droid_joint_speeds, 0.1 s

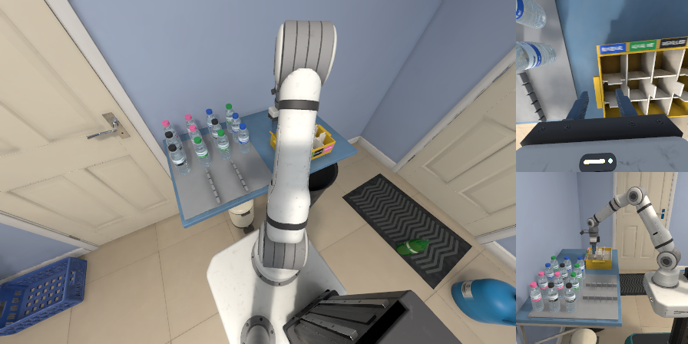R joints 35 29 98 0 53 -31, 507 -311 156, 0 0 -100, -7 -100 0, 51. Torso joints 529. Base. Camera -12 113 692, 52 -30 -80, -50 -86 0

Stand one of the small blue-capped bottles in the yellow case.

[-0.41, -0.12, -0.09, -0.01, 0.22, 0.42, 0.54, 0.000, 0.000, 0.000, 0.00]
